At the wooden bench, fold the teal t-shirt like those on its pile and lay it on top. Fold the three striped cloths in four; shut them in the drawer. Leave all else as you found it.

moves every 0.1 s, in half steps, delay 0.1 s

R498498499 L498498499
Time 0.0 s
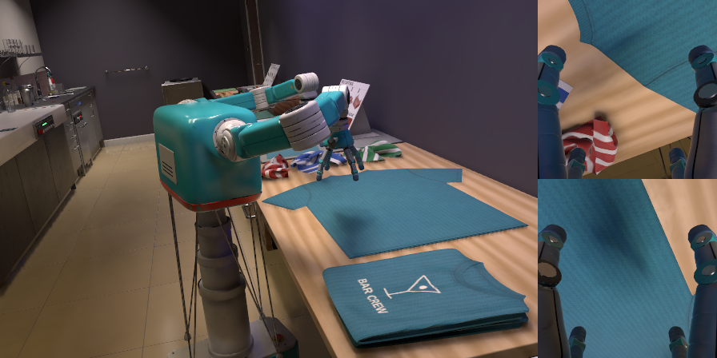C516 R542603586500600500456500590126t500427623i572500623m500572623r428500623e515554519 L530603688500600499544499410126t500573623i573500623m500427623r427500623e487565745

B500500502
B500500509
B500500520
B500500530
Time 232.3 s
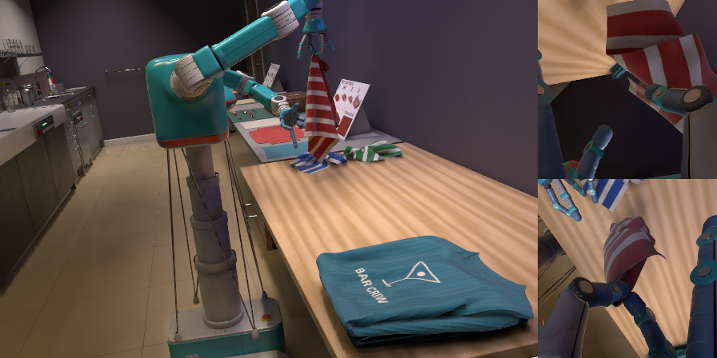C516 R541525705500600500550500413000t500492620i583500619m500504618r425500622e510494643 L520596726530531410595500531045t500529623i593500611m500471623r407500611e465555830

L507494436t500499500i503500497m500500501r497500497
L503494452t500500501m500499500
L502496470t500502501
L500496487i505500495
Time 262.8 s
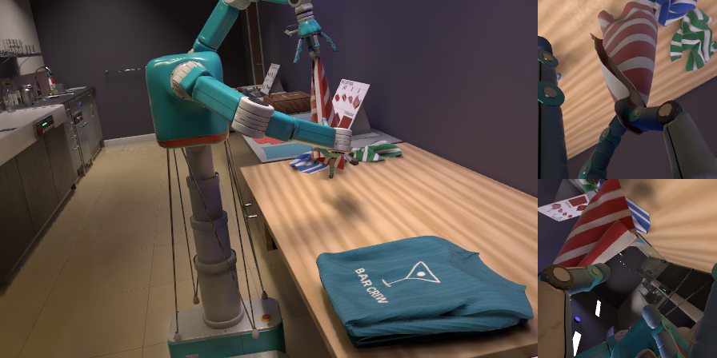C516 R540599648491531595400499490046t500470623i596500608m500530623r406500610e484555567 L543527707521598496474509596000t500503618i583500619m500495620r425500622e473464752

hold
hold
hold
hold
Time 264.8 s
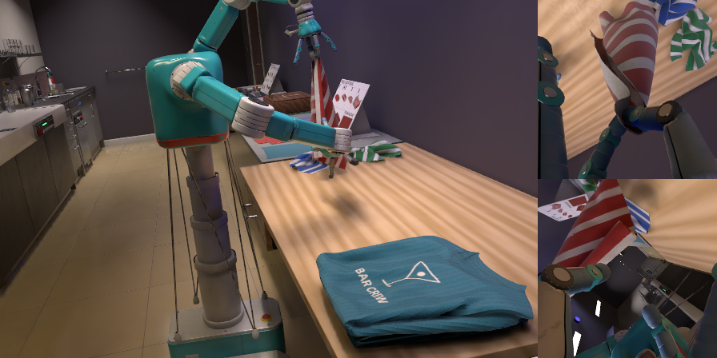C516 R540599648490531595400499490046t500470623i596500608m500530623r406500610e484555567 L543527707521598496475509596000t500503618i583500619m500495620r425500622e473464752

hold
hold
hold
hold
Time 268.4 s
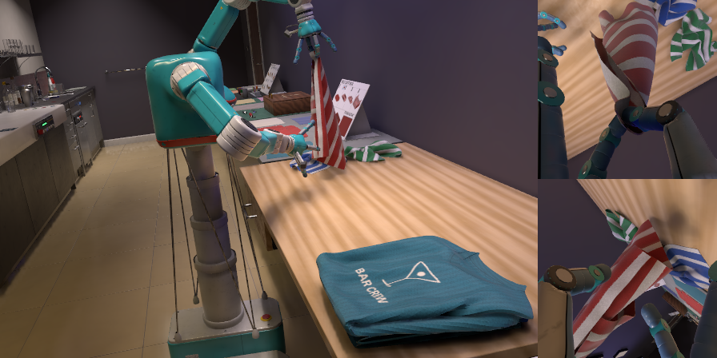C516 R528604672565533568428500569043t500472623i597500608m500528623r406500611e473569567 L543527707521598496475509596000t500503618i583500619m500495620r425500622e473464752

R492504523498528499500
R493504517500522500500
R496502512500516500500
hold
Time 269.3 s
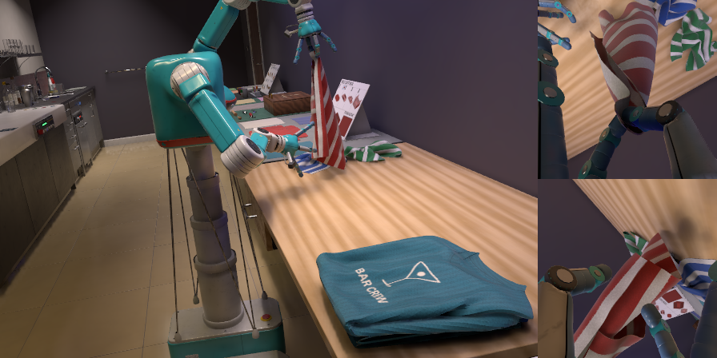C516 R527606677579534551446500584043t500472623i597500608m500528623r406500611e473583578 L543527707521598496475509596000t500503618i583500619m500495620r425500622e473464752

hold
hold
hold
hold
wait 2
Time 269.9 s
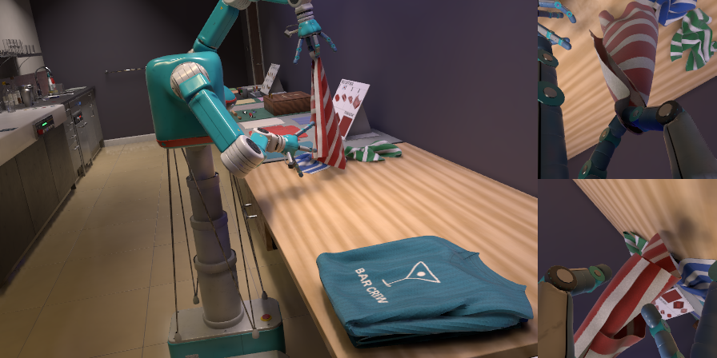C516 R527606677579534551446500584043t500472623i597500608m500528623r406500611e473583578 L543527707521598496475509596000t500503618i583500619m500495620r425500622e473464752

hold
hold
hold
hold
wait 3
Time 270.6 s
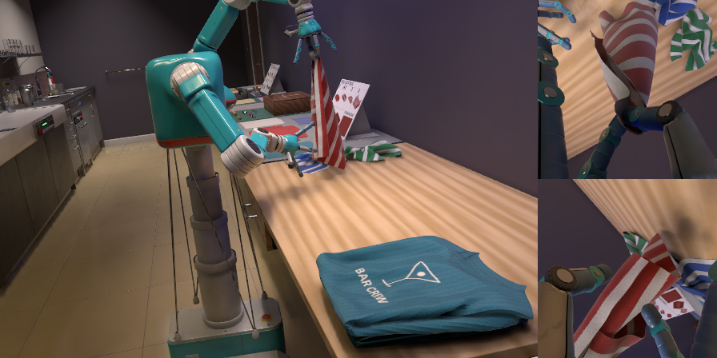C516 R527606677579534551446500584043t500472623i597500608m500528623r406500611e473583578 L543527707521598496475509596000t500503618i583500619m500495620r425500622e473464752

hold
hold
hold
hold
hold
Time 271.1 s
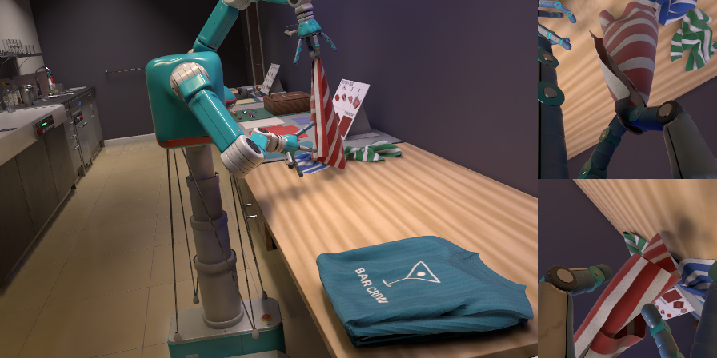C516 R527606677579534551446500584043t500472623i597500608m500528623r406500611e473583578 L543527707521598496475509596000t500503618i583500619m500495620r425500622e473464752

hold
hold
hold
hold
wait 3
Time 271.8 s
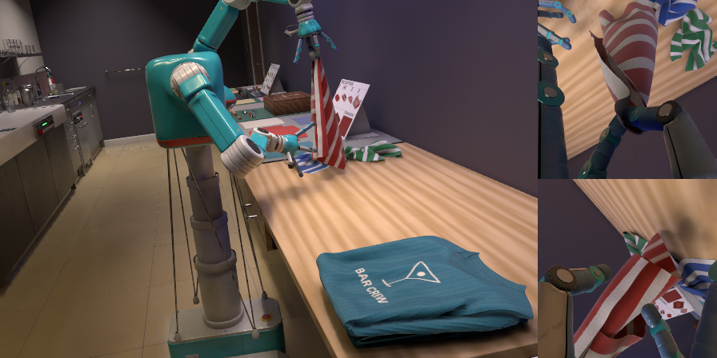C516 R527606677579534551446500584043t500472623i597500608m500528623r406500611e473583578 L543527707521598496475509596000t500503618i583500619m500495620r425500622e473464752

hold
hold
hold
hold
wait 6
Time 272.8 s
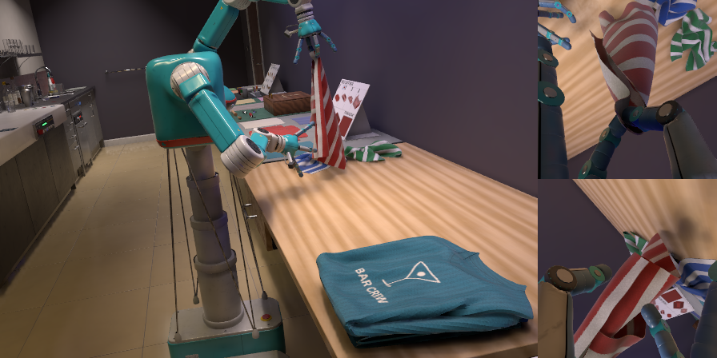C516 R527606677579534551446500584043t500472623i597500608m500528623r406500611e473583578 L543527707521598496475509596000t500503618i583500619m500495620r425500622e473464752

hold
hold
hold
R502500505500502500500m500499500
R505504512500504500500t500501500
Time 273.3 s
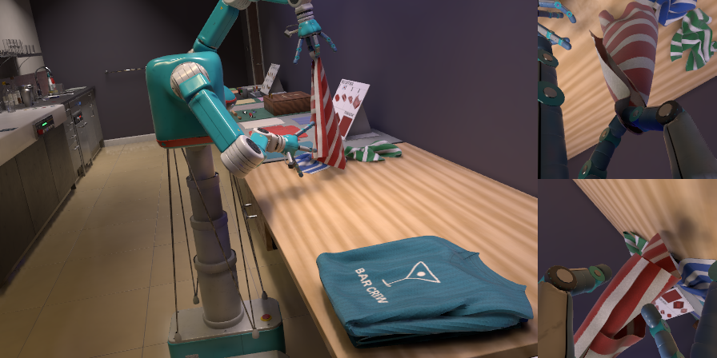C516 R527606677579534551446500584043t500472623i597500608m500528623r406500611e473583578 L543527707521598496475509596000t500503618i583500619m500495620r425500622e473464752

R510506519501506498500t500505498i499500501m500494498r498500498
R515506524502506496500t500502500i499500500m500498500r497500497
R517508523502506496500t500503499m500495499r498500498
R520508522502506496500t500500501m500500501r497500497
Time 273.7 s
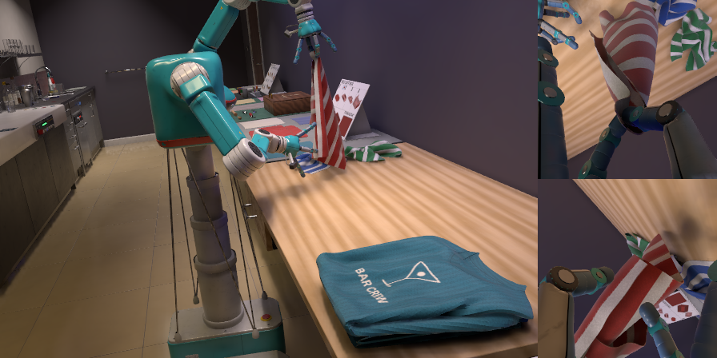C516 R529607681581533548449500586036t500475622i596500609m500525622r407500611e474587583 L543527707521598496475509596000t500503618i583500619m500495620r425500622e473464752

R524506519t500503499m500496499r497500498
R525504518501502498500t500500501i503500497m500500501
R526504516500502500500t500502499i503500497m500496499
R525502513t500499501i502500498m500501501r498500498
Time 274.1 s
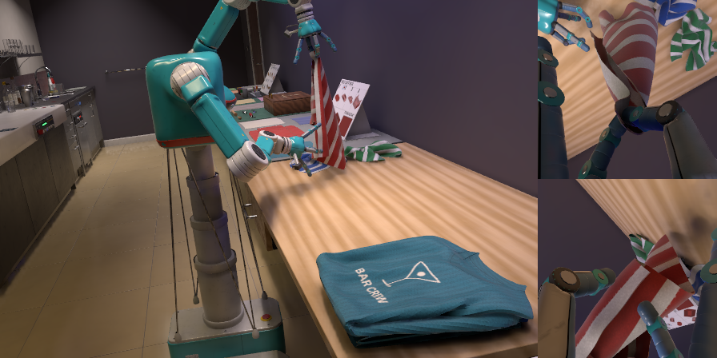C516 R534609686583531546452500588032t500477622i592500612m500523622r406500610e476590589 L543527707521598496475509596000t500503618i583500619m500495620r425500622e473464752

R519500508i504500496
R512500504
R506498501
hold
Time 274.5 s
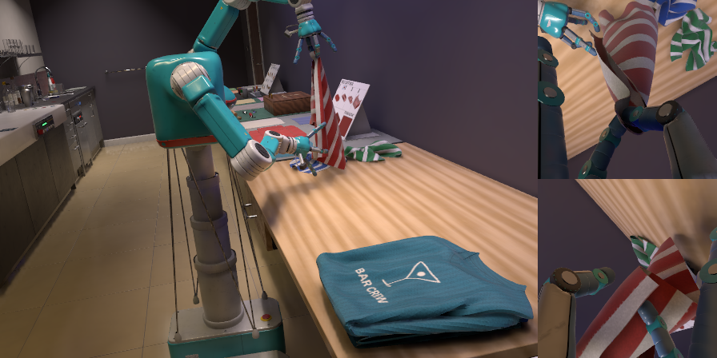C516 R539610688584531545452500588034t500476623i592500612m500523623r404500609e478590592 L543527707521598496475509596000t500503618i583500619m500495620r425500622e473464752

hold
hold
hold
Ri502500498
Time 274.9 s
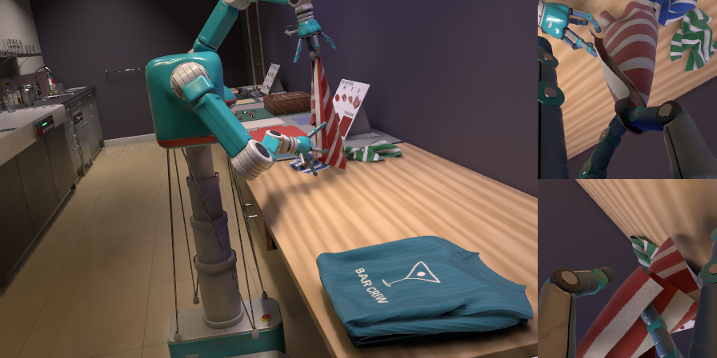C516 R539610688584531545452500588034t500476623i592500612m500523623r404500608e478589592 L543527707521598496475509596000t500503618i583500619m500495620r425500622e473464752

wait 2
Ri502500498
Rt500503500i505500495m500497500
Rt500505498i505500496m500493497r501500501
Rt500503500i506500495m500498500r499500500
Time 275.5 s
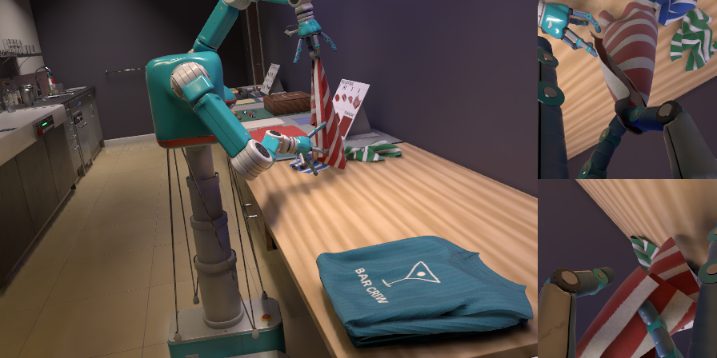C516 R539610688584531545452500588034t500476623i591500613m500523623r404500608e478589592 L543527707521598496475509596000t500503618i583500619m500495620r425500622e473464752

Rt500505498i504500497m500493497r501500501
Rt500501501i503500498m500499501r500500499
Rt500504499i501500499m500494498r501500501
Rt500510495i498500502m500486493r501500501
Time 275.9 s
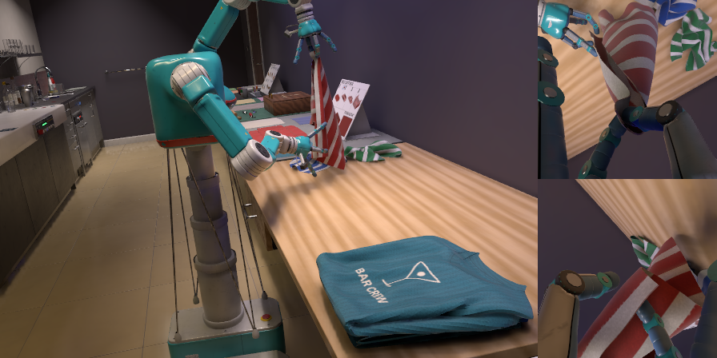C516 R539610688584531545452500588022t500481622i596500609m500517622r405500610e478589592 L543527707521598496475509596000t500503618i583500619m500495620r425500622e473464752

Rt500502499i500500499m500498499r498500498
Rt500506498i499500501m500493497r501500500
Rt500495503i502500498m500506504r498500498
Rt500505498i501500499m500493497r499500499
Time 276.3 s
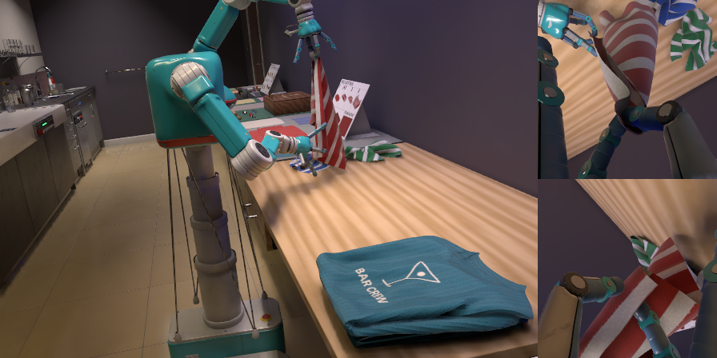C516 R539610688584531545452500588010t500487620i593500611m500511619r406500611e478589592 L543527707521598496475509596000t500503618i583500619m500495620r425500622e473464752

Rt500497503i503500497m500505504r496500496
Rt500503499i502500498m500496499r497500497
Rt500497503i503500497m500506504r496500497
Rt500503499i502500498m500496499r497500498
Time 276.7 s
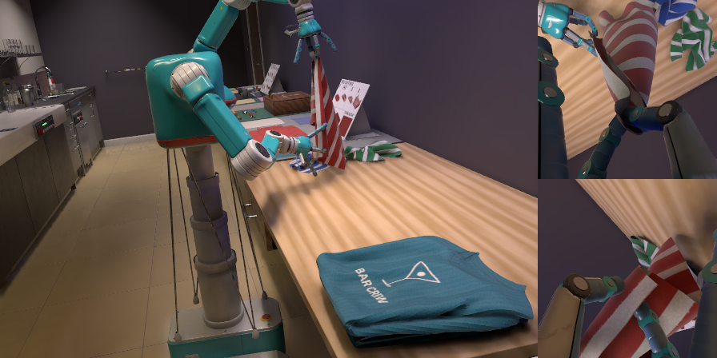C516 R539610688584531545452500588010t500487622i593500611m500511621r408500612e478589592 L543527707521598496475509596000t500503618i583500619m500495620r425500622e473464752

Rt500500502i503500497m500502503r496500497
Rt500504498i503500497m500495498r499500499
Rt500510495i501500499m500486492r502500501
Rt500501499i504500497m500498499r499500499
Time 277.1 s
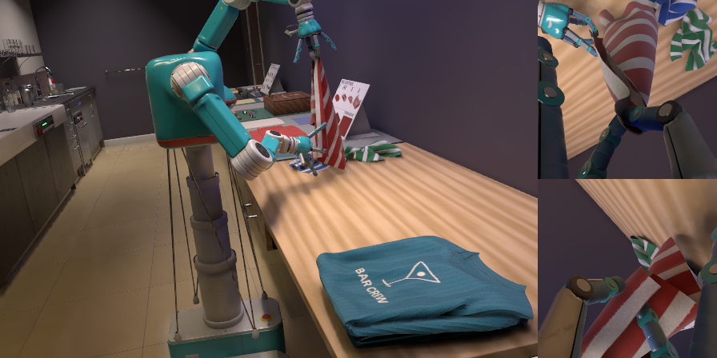C516 R539610688584531545452500588008t500488622i592500612m500510622r405500609e478589592 L543527707521598496475509596000t500503618i583500619m500495620r425500622e473464752

Rt500505498i502500498m500492496r502500501
Rt500501500i504500497m500499500r499500499
Rt500509495i501500499m500487492r503500503
Rt500517489i499500501m500477482r504500503
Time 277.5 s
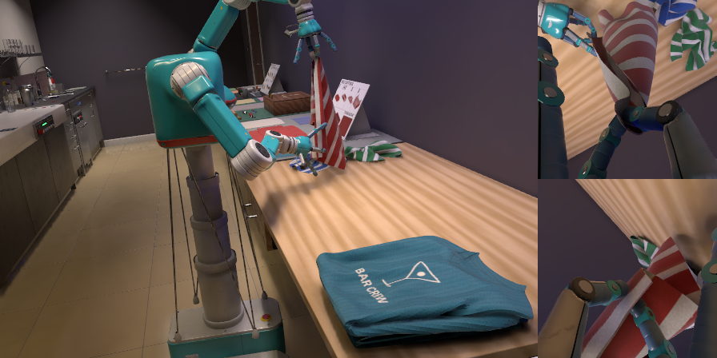C516 R539610688584531545452500588000t500492621i592500612m500505619r406500610e478589592 L543527707521598496475509596000t500503618i583500619m500495620r425500622e473464752

Rt500522482i496500503m500471472r505500504
Rt500522482i495500504m500471472r505500504
Rt500523481i495500503m500470471r506500504
Ri496500503
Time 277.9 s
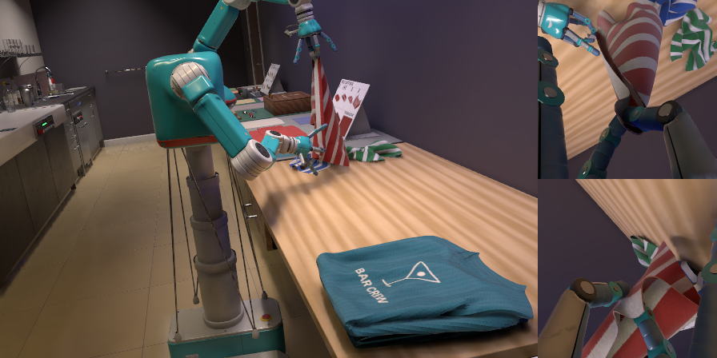C516 R539610688584531545452500588000t500493620i589500615m500504619r410500614e478589592 L543527707521598496475509596000t500503618i583500619m500495620r425500622e473464752

Ri496500502r506500504
Ri496500503r506500503
Ri497500502r506500503
Ri497500502r505500503
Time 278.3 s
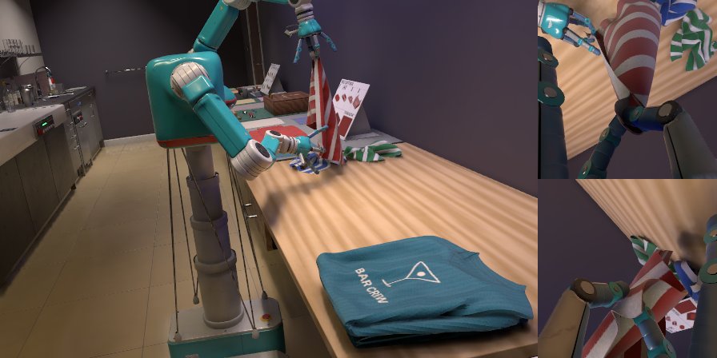C516 R539610688584531545452500588000t500493620i584500618m500504619r417500618e478589592 L543527707521598496475509596000t500503618i583500619m500495620r425500622e473464752

Ri501500499r505500502
Rr504500502
hold
hold
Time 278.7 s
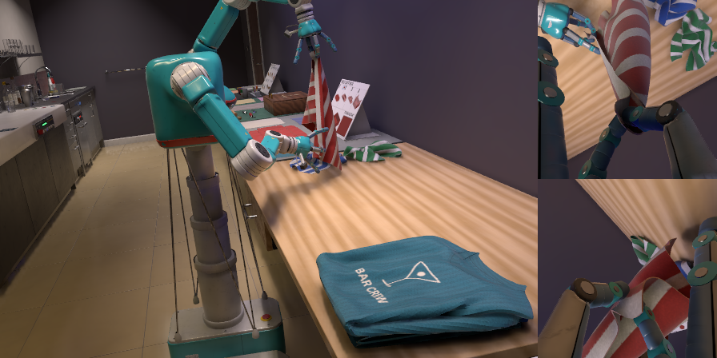C516 R539610688584531545452500588000t500493620i581500620m500504619r424500621e478589592 L543527707521598496475509596000t500503618i583500619m500495620r425500622e473464752

hold
hold
hold
hold
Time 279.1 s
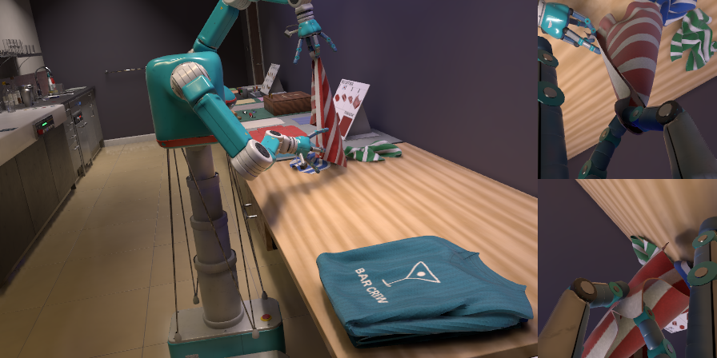C516 R539610688584531545452500588000t500493620i581500620m500504619r424500622e478589592 L543527707521598496475509596000t500503618i583500619m500495620r425500622e473464752

hold
hold
hold
hold
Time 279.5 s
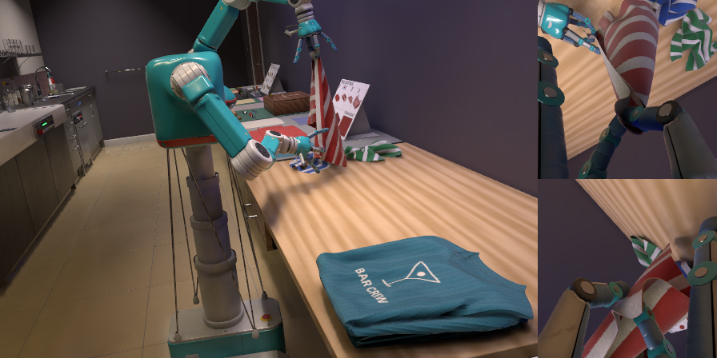C516 R539610688584531545452500588000t500493620i581500620m500504619r424500622e478589592 L543527707521598496475509596000t500503618i583500619m500495620r425500622e473464752

hold
hold
hold
hold
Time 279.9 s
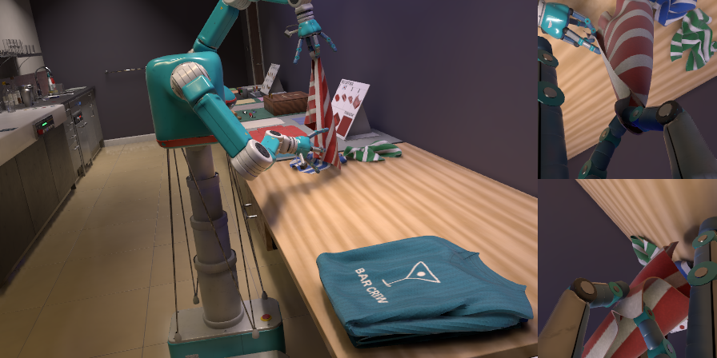C516 R539610688584531545452500588000t500493620i581500620m500504619r424500622e478589592 L543527707521598496475509596000t500503618i583500619m500495620r425500622e473464752

hold
hold
hold
hold
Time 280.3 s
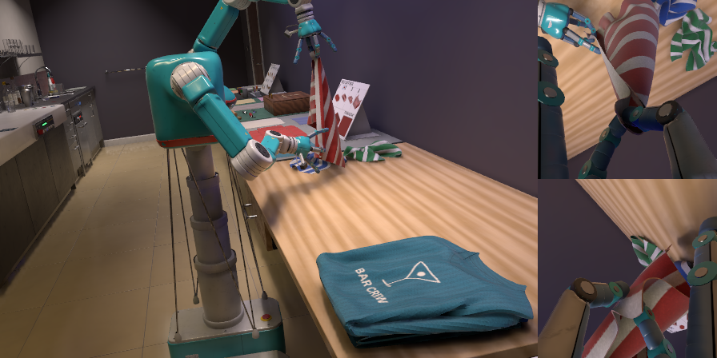C516 R539610688584531545452500588000t500493620i581500620m500504619r424500622e478589592 L543527707521598496475509596000t500503618i583500619m500495620r425500622e473464752

hold
hold
hold
hold
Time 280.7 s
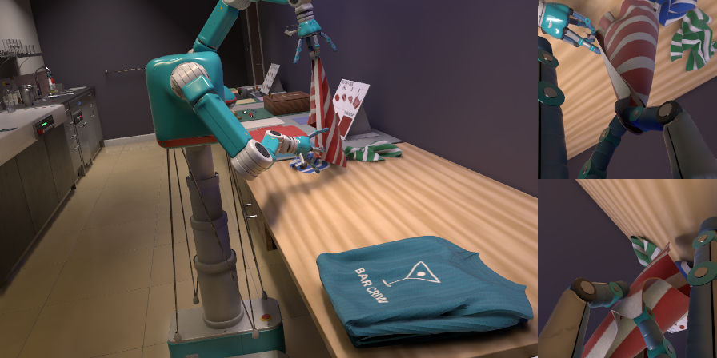C516 R539610688584531545452500588000t500493620i581500620m500504619r424500622e478589592 L543527707521598496475509596000t500503618i583500619m500495620r425500622e473464752

hold
hold
hold
hold
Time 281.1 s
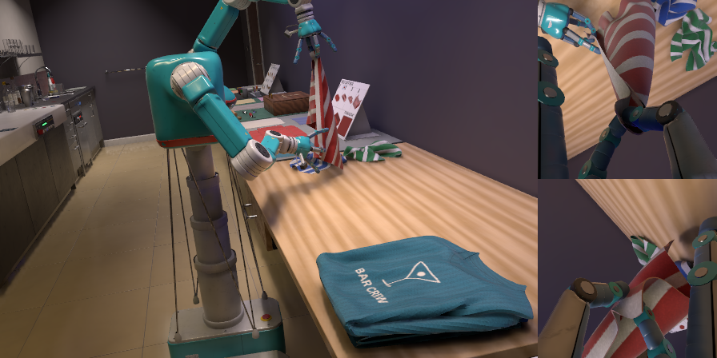C516 R539610688584531545452500588000t500493620i581500620m500504619r424500622e478589592 L543527707521598496475509596000t500503618i583500619m500495620r425500622e473464752

hold
hold
hold
hold
